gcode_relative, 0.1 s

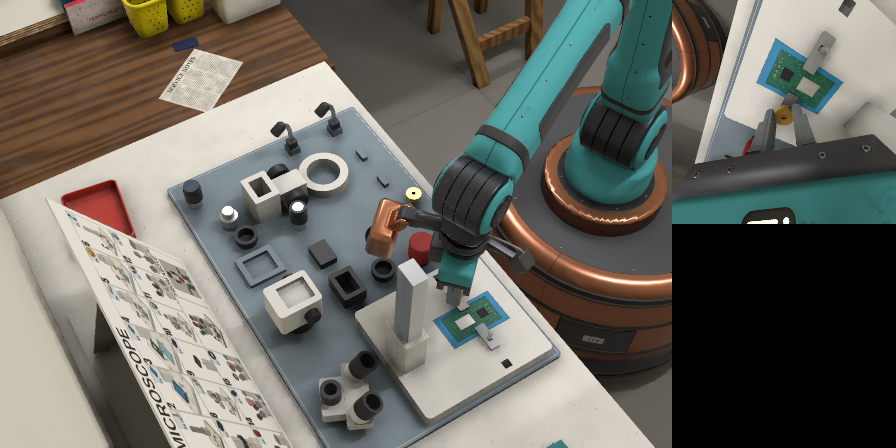R 655 222 54, 0 0 -100, 75 66 0, 23. Camera 1164 743 1183, -30 -51 -80, -85 53 -2

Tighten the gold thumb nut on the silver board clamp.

G91 G1 X0.0 Y0.0 Z0.0 A0.0 B0.0 C-9.6 S0.0
